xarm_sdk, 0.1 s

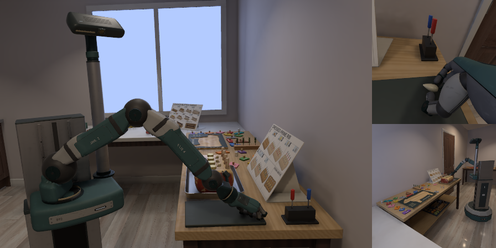R 376 623 9, -22 45 -86, 89 45 0, 14, tips 18 26 106, 17 67 108, 6 43 74. Base. Camera 1061 -60 559, -85 49 -19, 51 86 -3
arm.set_servo_cartesian([375.7, 622.7, 8.7, 179.8, -30.2, 116.7])
arm.set_gripper_position(123)
arm.move_thumb(17.8, 26.2, 106.2)
arm.move_index(17.3, 67.0, 107.6)
arm.move_middle(6.4, 43.1, 73.6)
base.move(0.0, 0.0, 0.0)

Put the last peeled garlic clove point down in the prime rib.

arm.set_servo_cartesian([375.4, 622.6, 7.1, 179.9, -30.1, 116.6])
arm.set_gripper_position(86)
arm.move_thumb(17.8, 31.2, 106.2)
arm.move_index(18.3, 62.0, 107.6)
arm.move_middle(6.3, 43.2, 72.9)
